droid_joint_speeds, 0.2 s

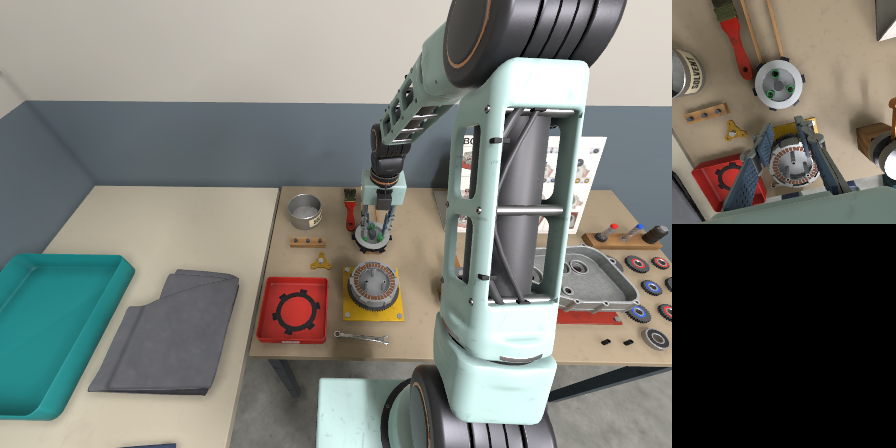R joints 1 34 7 110 -7 37 10, 488 40 135, -1 0 -100, 0 -100 0, 40. Torso joints 402. Base. Camera -4 137 753, 63 1 -77, 2 -100 0

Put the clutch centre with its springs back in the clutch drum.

[0.00, 0.52, -0.03, -0.71, -0.02, 0.20, -0.06, 0.80, 0.000, 0.000, 0.000, 0.00]
